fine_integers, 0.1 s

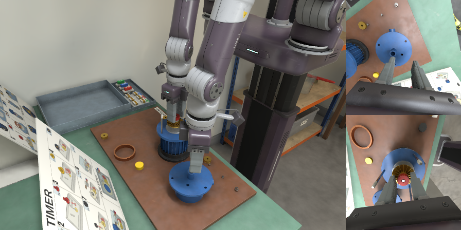R 388 7 174, 0 0 -100, -97 -26 0, 34. L 466 208 178, 0 0 -100, 62 78 0, 40. Base. Camera 784 547 639, -48 -67 -57, -83 56 3
38766,692,17408,24931,-19076,27,3399,46575,20809,17804,10371,29636,-5,3976,0,0,0

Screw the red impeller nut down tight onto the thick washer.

38755,675,17414,28821,-12421,26,3399,46565,20821,17810,10371,29641,3,3976,13,13,0
